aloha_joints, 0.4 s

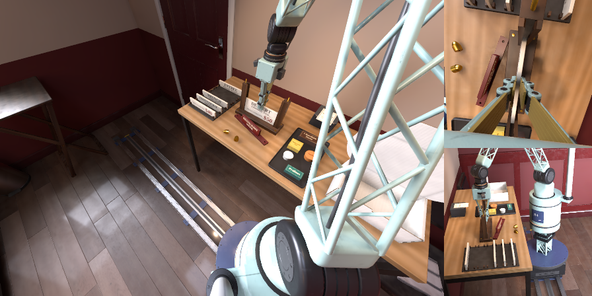R joints 8 28 114 0 38 -49, 694 -95 958, 0 0 -100, 66 -75 0, 9. Torso joints 55. Base. Camera 53 201 1475, 59 -7 -81, -12 -99 0
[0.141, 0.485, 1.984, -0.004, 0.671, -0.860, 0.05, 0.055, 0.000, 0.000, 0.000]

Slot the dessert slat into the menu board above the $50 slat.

[0.141, 0.485, 1.984, -0.003, 0.672, -0.861, 0.19, 0.055, 0.000, 0.000, 0.000]
